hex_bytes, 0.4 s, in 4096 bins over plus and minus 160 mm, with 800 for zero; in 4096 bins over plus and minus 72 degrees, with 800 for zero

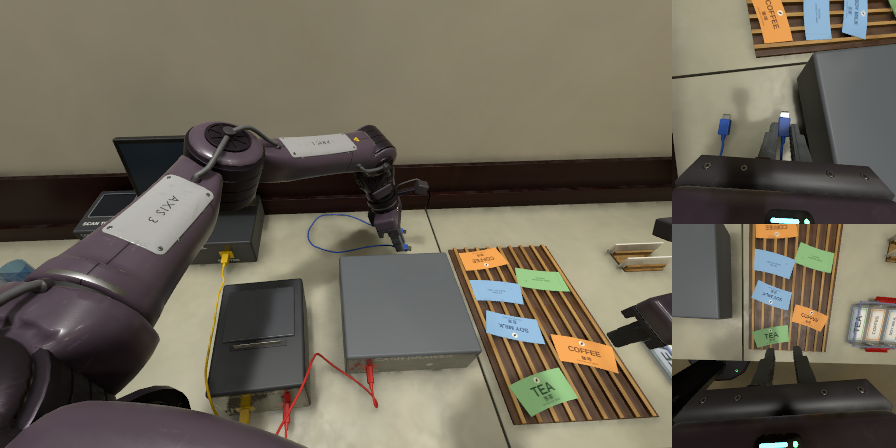R 413 419 176, 6 99 16, 98 -9 19, 25. L 157 584 478, 38 91 -17, -21 -9 -97, 16. Base. Camera 651, 0 73 68, 100 0 0

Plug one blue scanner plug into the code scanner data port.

800800800800800800C4B6FD87D4BF93A813698FFD800800800
